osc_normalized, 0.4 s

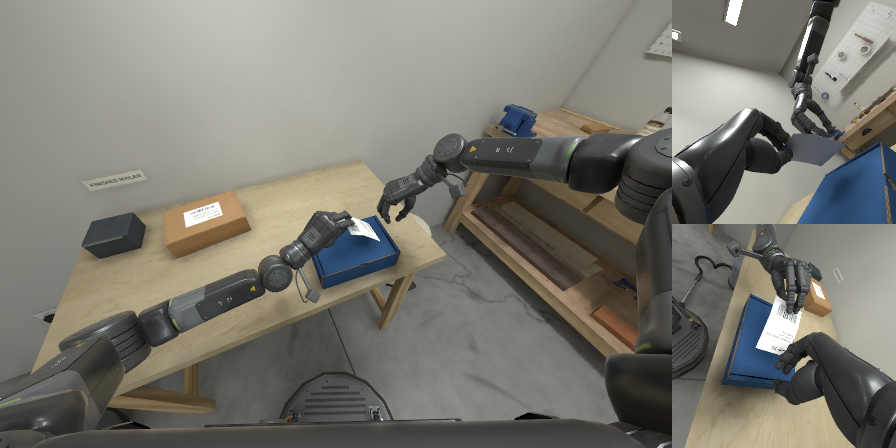R 511 -174 1012, 0 0 -100, 2 100 0, 13, tips 15 33 124, 24 61 126, 7 61 126, -10 40 66, -21 39 60. L 472 -40 1031, 67 -64 -39, -14 40 -90, 0, tips 15 -43 123, 23 -54 125, 6 -53 124, -10 -43 56, -22 -42 51. Base. Head -1 48. Camera 71 -2 1479, 67 -1 -74, -2 -100 0

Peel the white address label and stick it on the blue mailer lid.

[0.001, -0.002, -0.001, 0.000, 0.000, 0.000, 0.72, 0.000, 0.000, 0.000, 0.000, 0.000, 0.000, 0.000, 0.000, 0.000, 0.000, 0.000, 0.000, 0.000, 0.000, 0.000, 0.009, 0.009, -0.009, 0.000, 0.000, 0.000, 1.00, 0.000, 0.000, 0.000, 0.000, 0.000, 0.000, 0.000, 0.000, 0.000, 0.000, 0.000, 0.000, 0.000, 0.000, 0.000, 0.000, 0.000, 0.000, 0.000, 0.000]
